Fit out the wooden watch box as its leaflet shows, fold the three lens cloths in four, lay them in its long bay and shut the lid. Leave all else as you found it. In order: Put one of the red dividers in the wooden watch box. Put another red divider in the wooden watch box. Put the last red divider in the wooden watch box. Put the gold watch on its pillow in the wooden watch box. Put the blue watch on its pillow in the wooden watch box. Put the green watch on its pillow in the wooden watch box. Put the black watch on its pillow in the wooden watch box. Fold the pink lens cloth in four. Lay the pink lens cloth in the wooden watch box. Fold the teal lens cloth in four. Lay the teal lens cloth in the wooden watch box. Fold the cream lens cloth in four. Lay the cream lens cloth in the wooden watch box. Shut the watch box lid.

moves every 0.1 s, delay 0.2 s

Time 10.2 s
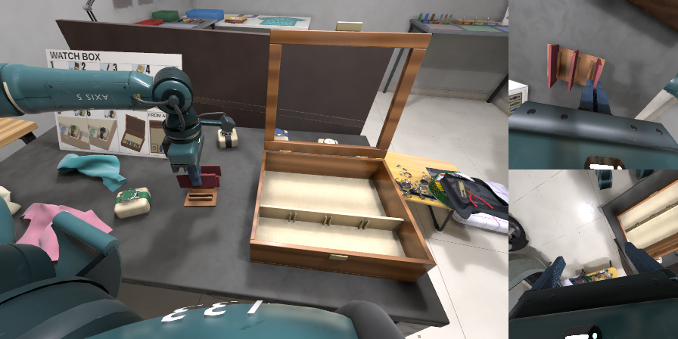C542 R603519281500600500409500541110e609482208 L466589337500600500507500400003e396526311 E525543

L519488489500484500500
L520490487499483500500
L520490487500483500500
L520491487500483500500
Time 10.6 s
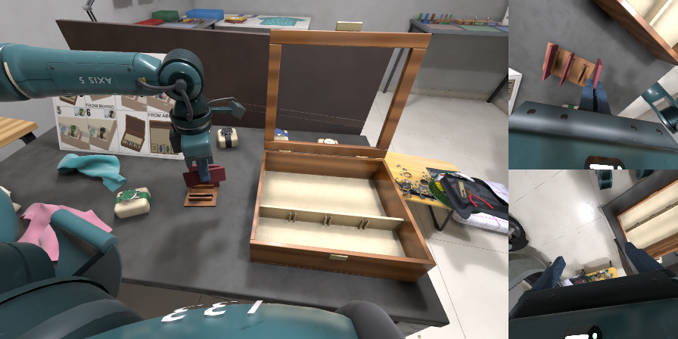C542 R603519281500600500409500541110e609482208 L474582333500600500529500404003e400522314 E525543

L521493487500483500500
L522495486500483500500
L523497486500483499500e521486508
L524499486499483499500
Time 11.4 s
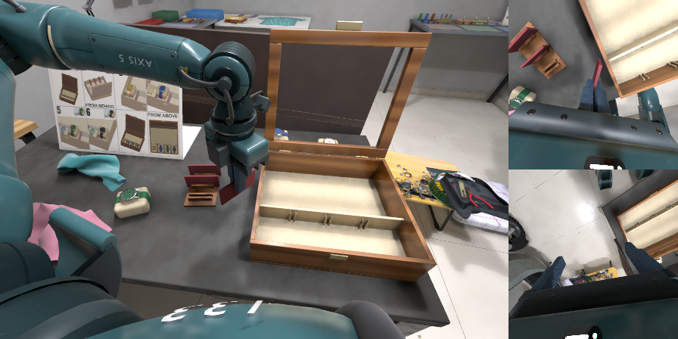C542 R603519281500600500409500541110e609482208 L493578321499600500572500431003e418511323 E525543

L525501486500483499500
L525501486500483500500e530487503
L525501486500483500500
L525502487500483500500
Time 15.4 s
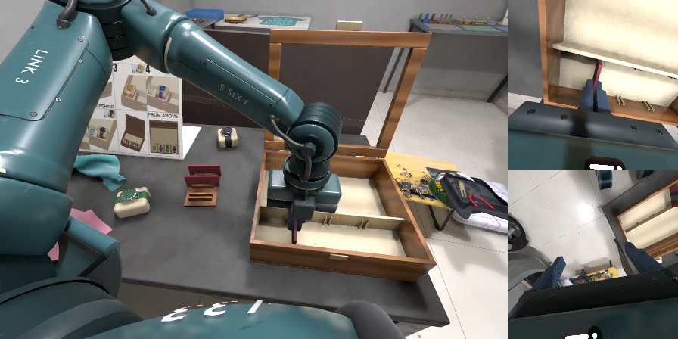C542 R603519281500600500409500541110e609482208 L520592309500600500599500489003e453507329 E525543

L500506500
L500506500
L500505500
L500505500
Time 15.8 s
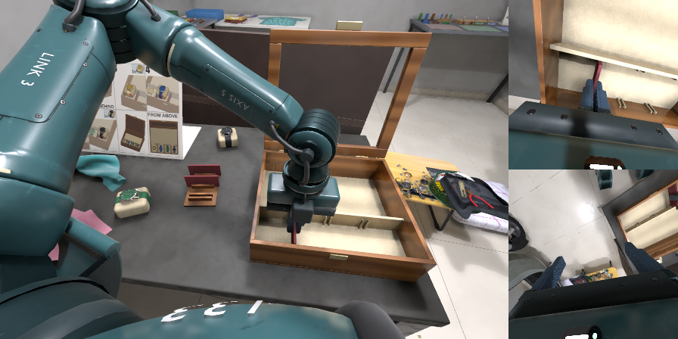C542 R603519281500600500409500541110e609482208 L520594309500600500599500489003e454508329 E525543

L500505500
L500505500
L500505500
L500506500
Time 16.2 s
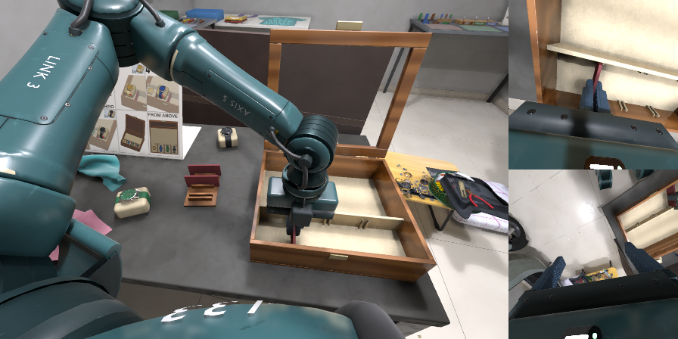C542 R603519281500600500409500541110e609482208 L520596309500600500599500489003e455510330 E525543

L500506500
L500505500
L500500500
hold
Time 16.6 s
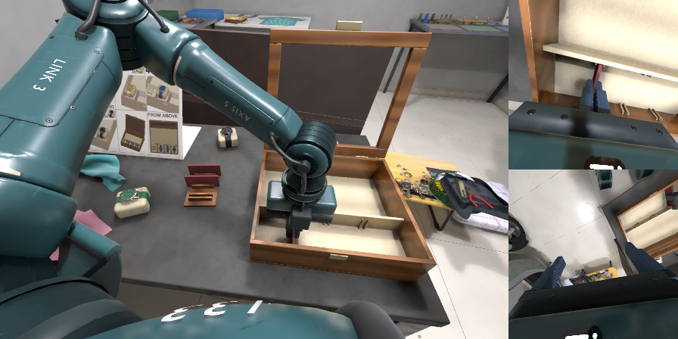C542 R603519281500600500409500541110e609482208 L520599309500600500599500489003e455511330 E525543

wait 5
L500501499
L500502499
L500503500
L500504500
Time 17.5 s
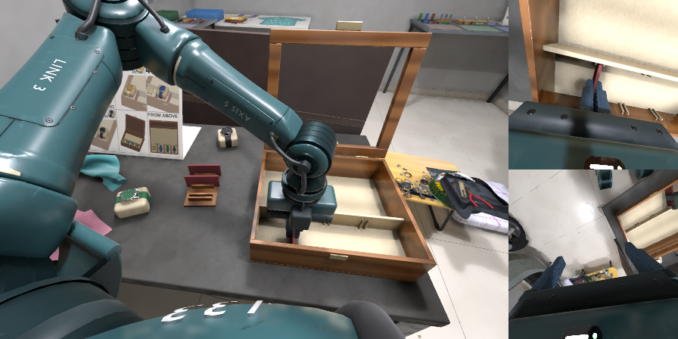C542 R603519281500600500409500541110e609482208 L520599309500600500599500489003e455511330 E525543

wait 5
L500500500500500500500
hold
hold
hold
L500500500500500500515
L500500500500500500506
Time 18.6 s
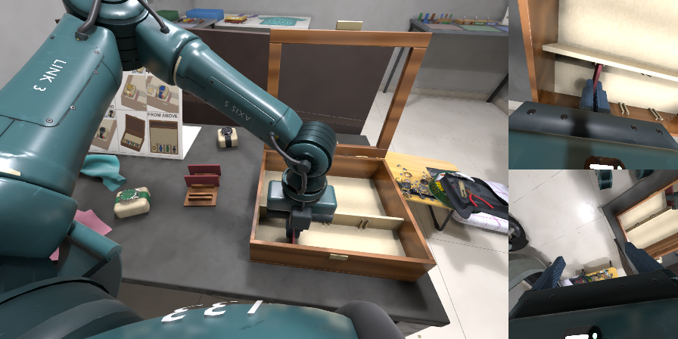C542 R603519281500600500409500541110e609482208 L520599309500600500599500489003e455511330 E525543

hold
hold
L500500500500500500511
hold
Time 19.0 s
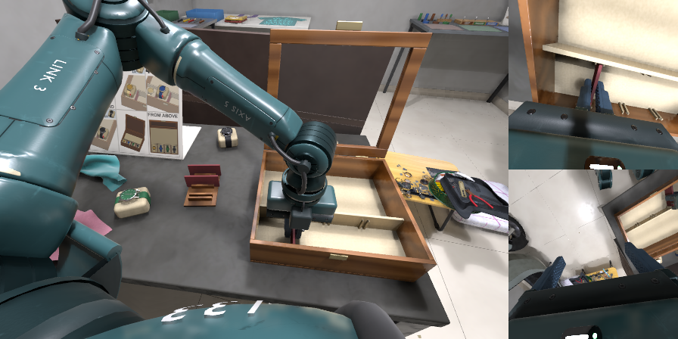C542 R603519281500600500409500541110e609482208 L520599309500600500599500489009e455511330 E525543

hold
hold
hold
hold
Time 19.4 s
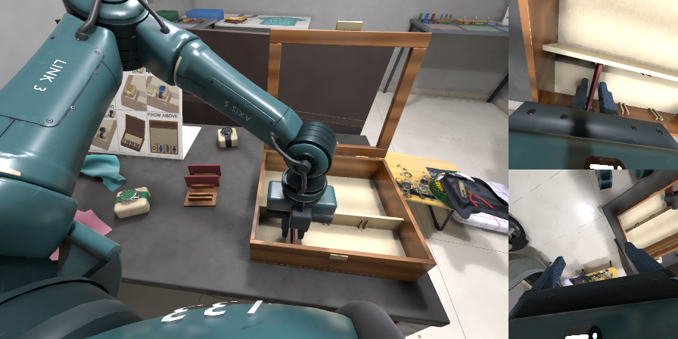C542 R603519281500600500409500541110e609482208 L520599309500600500599500489020e455511330 E525543

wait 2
L500491500
L499481500500500500505
L498471501500501500500
L495467504500504501500
L489474508500508500497
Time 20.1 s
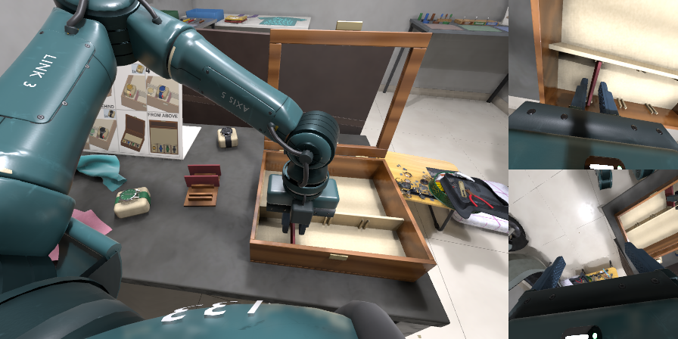C542 R603519281500600500409500541110e609482208 L519593309500600500599500489025e454509330 E525543

L483484512500512500500
L479492515500515500500
L478496517500517500500
L477497517500517501500
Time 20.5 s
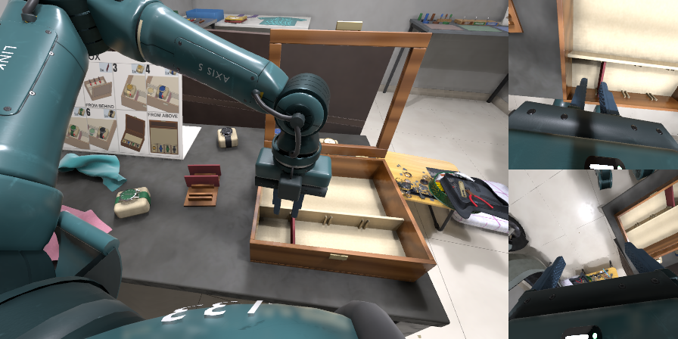C542 R603519281500600500409500541110e609482208 L514583313500600500597500475022e445506328 E525543

L477497517500517501500
L477497517500517500500e473505495
L477498517500517500500e473505494
L477497517500517500500
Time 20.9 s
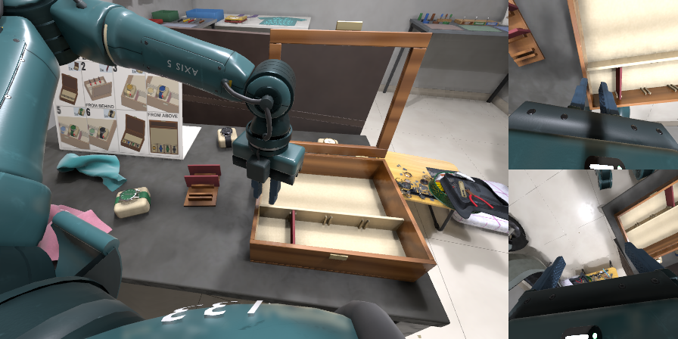C542 R603519281500600500409500541110e609482208 L504582320500600500587500452022e433509327 E525543

L477497518500517500500
L477497518500517500500
L477498517500517501500
L477499516501518501500
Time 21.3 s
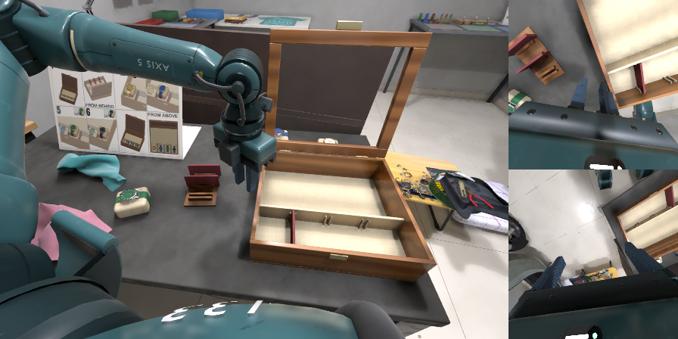C542 R603519281500600500409500541110e609482208 L494581328500600499573499431022e421512324 E525543

L477502516501518500500
L478504516500517500500
L478506517500517500500e485507492
L478506517500517501500
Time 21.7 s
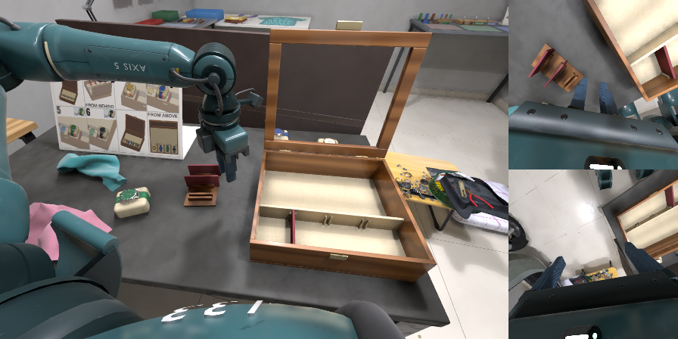C542 R603519281500600500409500541110e609482208 L484581334500600500552500415022e412517321 E525543

L478506516500517500500
L478507516500517500500
L479507516500517500500
L480508515500516500500
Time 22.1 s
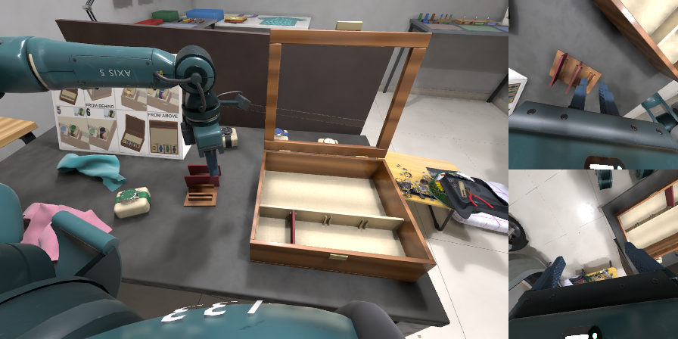C542 R603519281500600500409500541110e609482208 L474584341500600499529499404022e405520317 E525543

L481510514501515500500
L486515510501511500500
L492520506500506501500
L497523503500503501500
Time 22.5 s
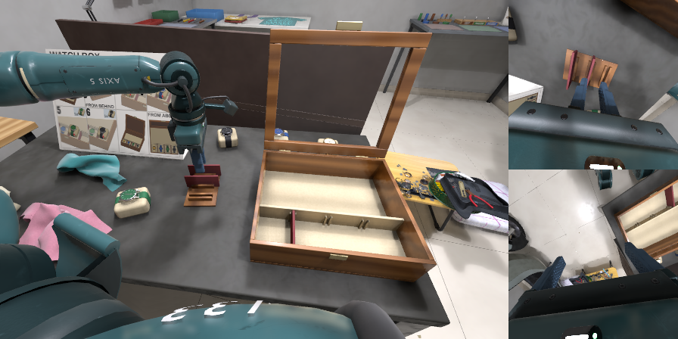C542 R603519281500600500409500541110e609482208 L466588347500600500507500400022e400525314 E525543

L499524501
L500522500
L500519500e502501502
L500515500
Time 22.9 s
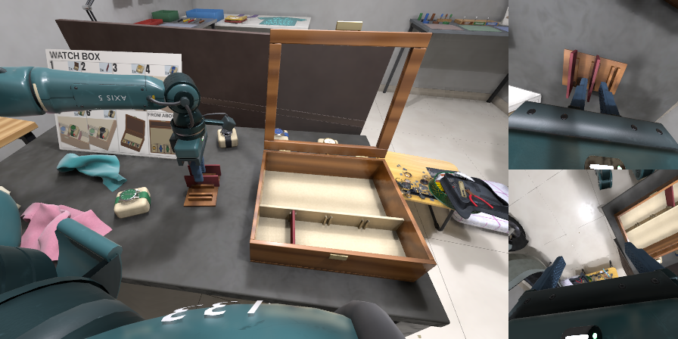C542 R603519281500600500409500541110e609482208 L464597348499600500502500400022e400528315 E525543

L501510500
L500505500
hold
L500500500
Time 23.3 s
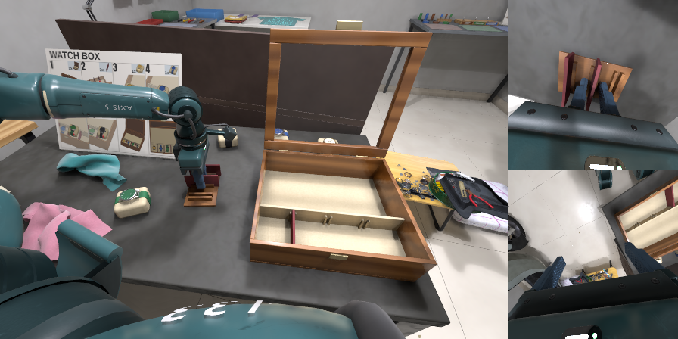C542 R603519281500600500409500541110e609482208 L465603348499600500503500400022e401528316 E525543

hold
L500500500500500499478
hold
hold
hold
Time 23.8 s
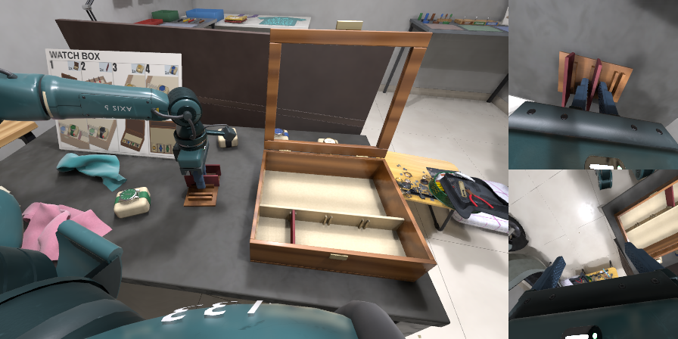C542 R603519281500600500409500541110e609482208 L464603348500600500503500400015e400528315 E525543

hold
hold
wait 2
L500490500
L500478500
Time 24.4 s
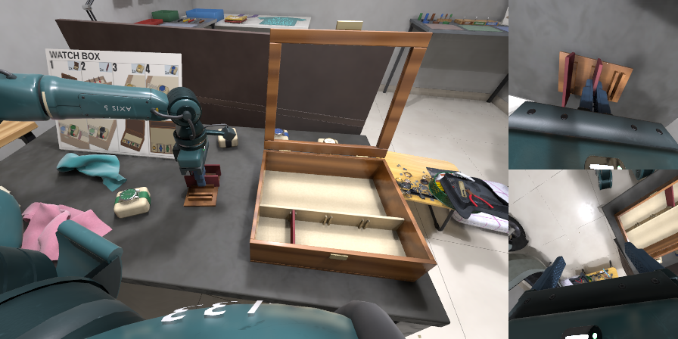C542 R603519281500600500409500541110e609482208 L464603348500600500503500400004e400528315 E525543

L502468499500499501500
L505464497500497501500
L510469493500493500500
L516478490500490500500
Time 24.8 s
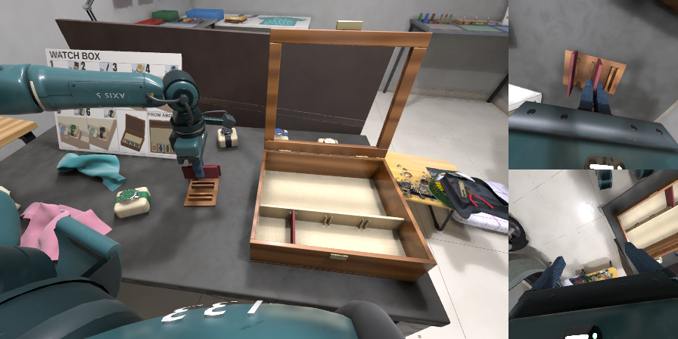C542 R603519281500600500409500541110e609482208 L465593348500600500504500400004e399527314 E525543

L522486488499487500500
L525490486499485500500e517486510
L526492484500483500500
L526492484500483500500
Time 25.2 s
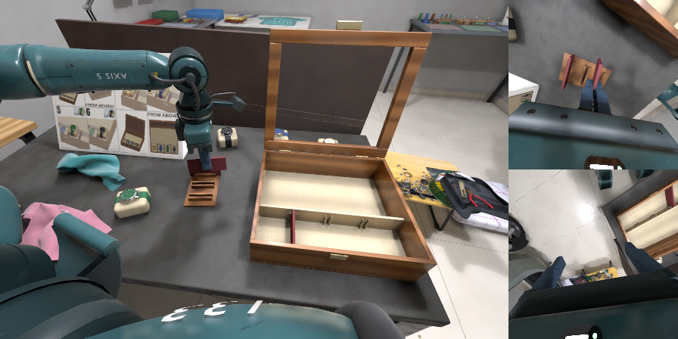C542 R603519281500600500409500541110e609482208 L474584343500600499523500403004e405521317 E525543

L525493485500484500500
L525493485500484500500
L526493484500483500500
L527494484500483500500
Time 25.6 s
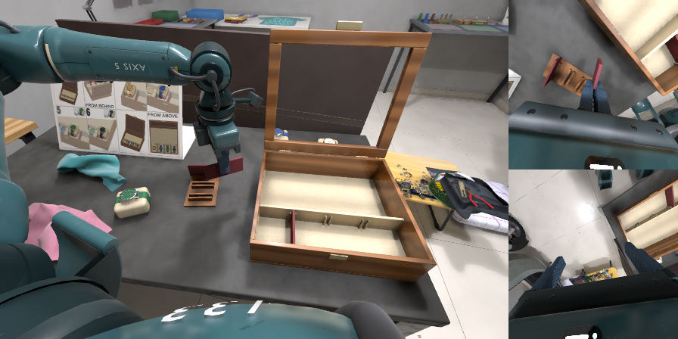C542 R603519281500600500409500541110e609482208 L484581337499600500543500410004e411518320 E525543

L529496483500484499500e528487508
L531498483500484499500e530486507
L532499482500483500500
L533500482500483500500
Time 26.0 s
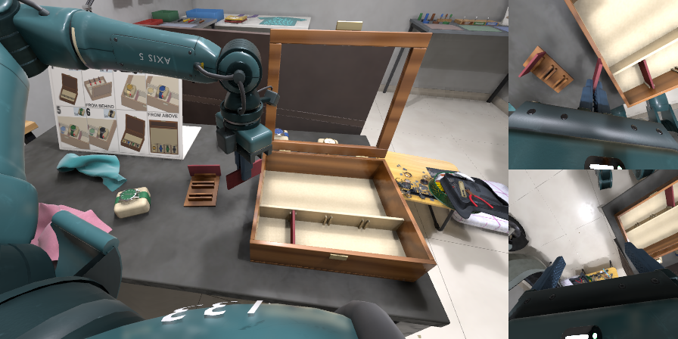C542 R603519281500600500409500541110e609482208 L496579331499600500564500423004e421513324 E525543

L533501481500484500500
L533501481500484499500
L533500482500484499500
L533501481499483500500
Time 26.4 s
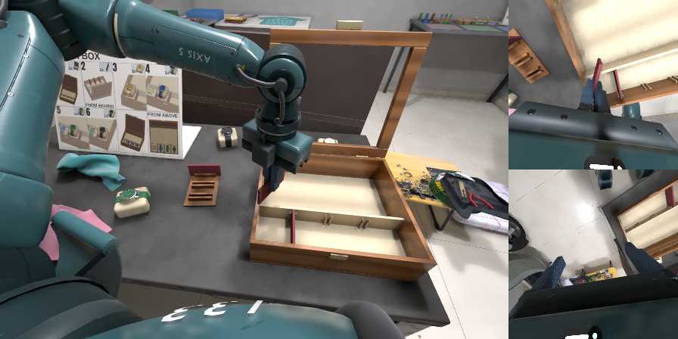C542 R603519281500600500409500541110e609482208 L512579322499600500582501443004e440507328 E525543

L533501481499483500500e537490497
L532501482500484499500
L532501482501484500500
L530503483500485500500
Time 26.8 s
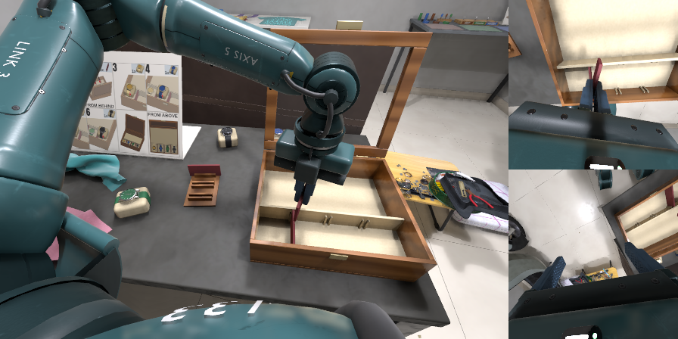C542 R603519281500600500409500541110e609482208 L524579315499600499593500463004e452505328 E525543

L525506487500486500500
L519510491500489499500
L512513494500492499500
L506514496500495500500
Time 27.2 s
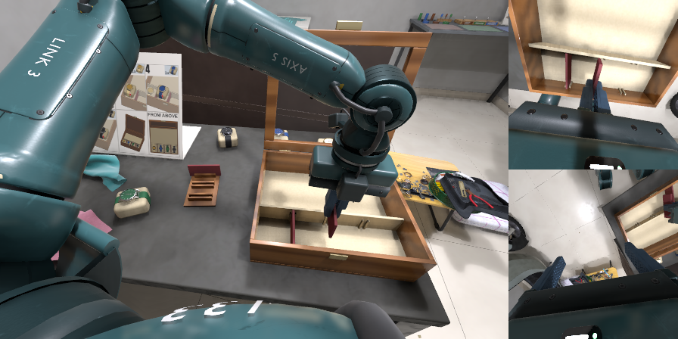C542 R603519281500600500409500541110e609482208 L536581309499600500599501483004e466503325 E525543

L502513498500498500500
L501511499
L500508500
L500506500
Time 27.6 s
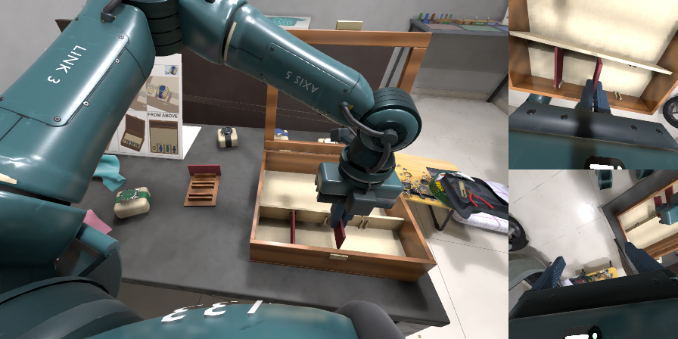C542 R603519281500600500409500541110e609482208 L539587308500600500599500489004e471505325 E525543

hold
hold
hold
L499500499
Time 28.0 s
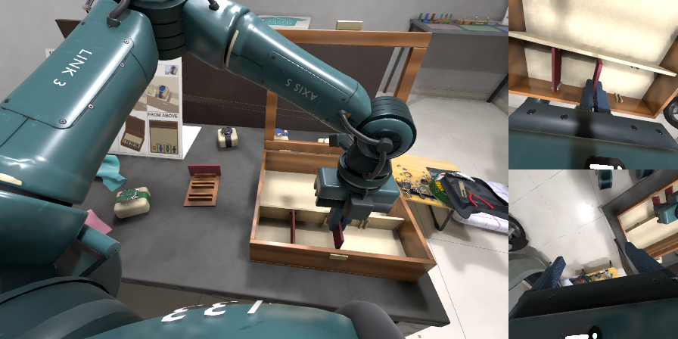C542 R603519281500600500409500541110e609482208 L539589308500600500599500489004e472506325 E525543

L499501498
L499503499
L499504499
L499505500
L500505500
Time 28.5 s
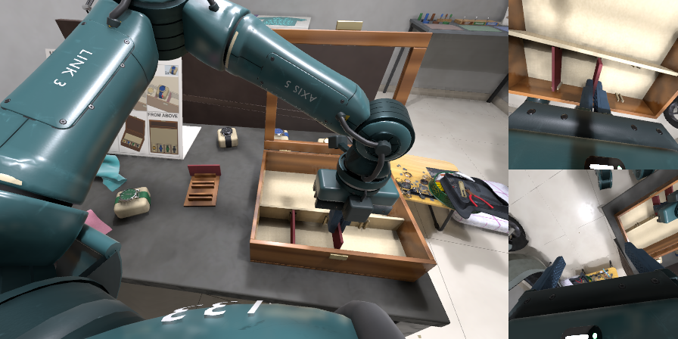C542 R603519281500600500409500541110e609482208 L538589307500600500599500489004e472506326 E525543

L500506500
L500505500
L500505500
L500506500
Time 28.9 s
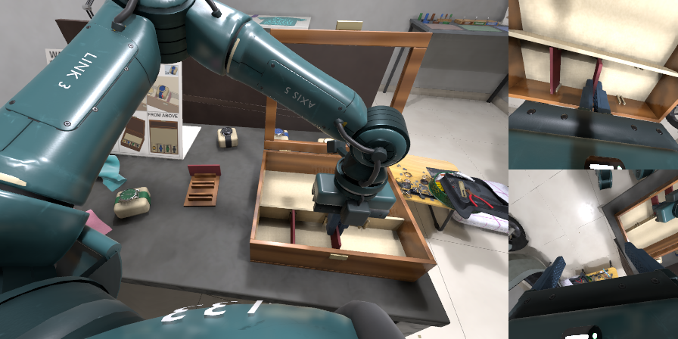C542 R603519281500600500409500541110e609482208 L538592307499600500599501489004e472507326 E525543

L500506500
L500506500
L500506500
L500506500
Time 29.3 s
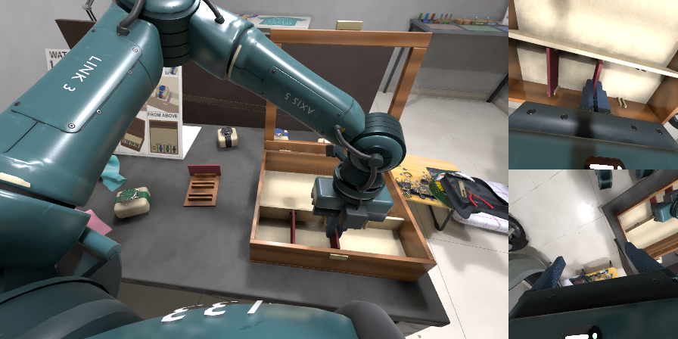C542 R603519281500600500409500541110e609482208 L538594307500600500599500489004e473509326 E525543

L500505500
L500505500
L500505500
L500505500
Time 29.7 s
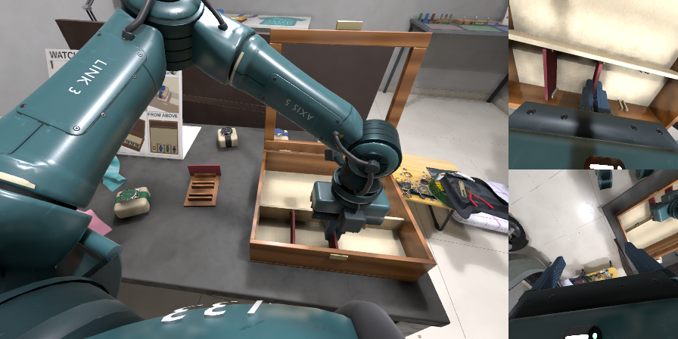C542 R603519281500600500409500541110e609482208 L538597307500600500599500489004e474510326 E525543

L500506500
L500506500
L499505500
L500500500
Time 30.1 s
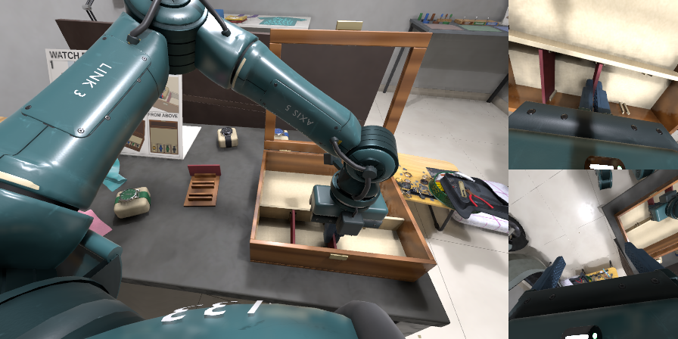C542 R603519281500600500409500541110e609482208 L538599307500600500599500489004e474511327 E525543

hold
hold
hold
hold
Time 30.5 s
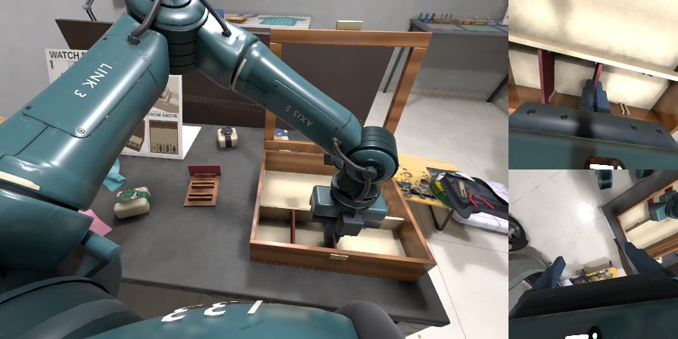C542 R603519281500600500409500541110e609482208 L539599307500600500599500489004e475511327 E525543

hold
L499501500
hold
L499502500
L500503500
hold
L500504500
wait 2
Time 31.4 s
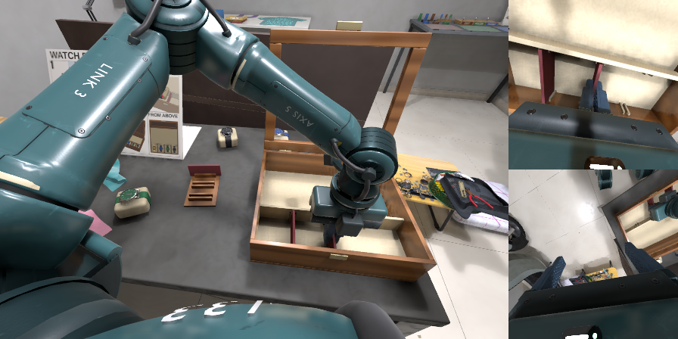C542 R603519281500600500409500541110e609482208 L539599307500600500599500489004e475511327 E525543

hold
L499503500499500500514
L499502500499500500516
L499501500
L500500500
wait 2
